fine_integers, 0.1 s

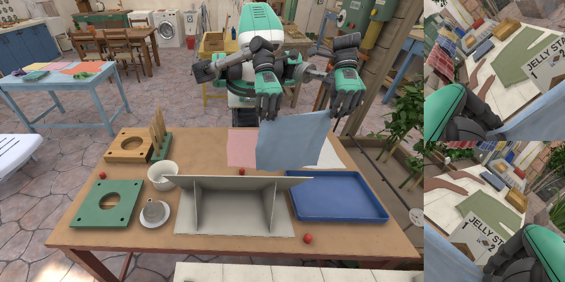R 695 -35 345, 17 3 -98, 98 9 18, 0, tips 16 38 125, 20 51 126, 4 48 126, -12 47 121, -28 49 109. L 691 159 349, 17 -5 -98, -98 11 -17, 0, tips 15 -38 124, 21 -51 126, 4 -48 126, -12 -47 122, -28 -49 110. Base. Camera 1243 -200 696, -77 -4 -63, -2 100 -3
69483,-3537,34525,20375,22354,2103,0,1585,3833,12463,2046,5094,12566,440,4830,12593,-1240,4707,12149,-2769,4900,10917,69146,15930,34859,-20209,22729,-2311,0,1532,-3849,12449,2064,-5131,12588,433,-4843,12575,-1238,-4651,12186,-2806,-4915,10952,0,0,0

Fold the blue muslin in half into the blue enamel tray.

69370,-3751,34598,20375,22355,2137,0,1641,5398,11924,2029,4199,12241,443,4304,12352,-1240,4701,12150,-2768,4895,10917,69024,15782,34992,-20190,22717,-2306,0,1635,-5294,11853,1978,-4056,12168,474,-4281,12278,-1239,-4645,12186,-2797,-4912,10952,-883,-5103,-1
